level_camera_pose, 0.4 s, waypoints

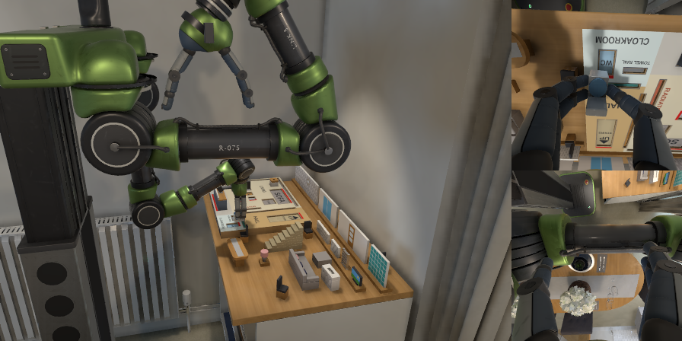R -84 143 696, 0 100 0, 97 0 22, 126, tips 0 -75 146, 12 74 147, -12 74 147. L -57 700 1299, 0 100 -1, -16 1 99, 21, tips 0 20 145, 12 -18 147, -12 -18 147. Base. Camera 1636, 0 37 93, 100 -1 0
R479536424500600500597500522126t500500500i500500500m500500500 L486675575500600499484501599021t500500500i500500500m500500500 B500500500

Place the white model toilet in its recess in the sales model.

L479679577500600500478500598006t500487496i500510496m500510496
